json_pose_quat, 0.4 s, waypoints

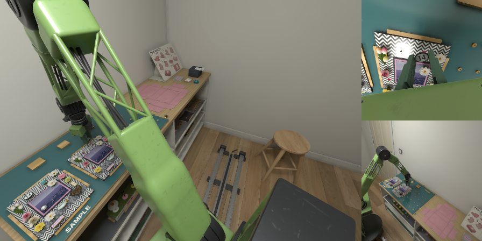R 761 35 60, 9 3 -100, 67 -75 4, 31. Base. Camera -2 131 671, 52 -58 -63, -74 -67 0
{"arm": {"position": [0.761, 0.035, 0.060], "rotation": [0.002, 0.933, 0.357, 0.049], "gripper": 0.031}, "base": [0.000, 0.000, 0.000]}

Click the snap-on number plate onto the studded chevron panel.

{"arm": {"position": [0.735, 0.083, 0.049], "rotation": [-0.010, 0.986, 0.150, 0.069], "gripper": 0.025}}
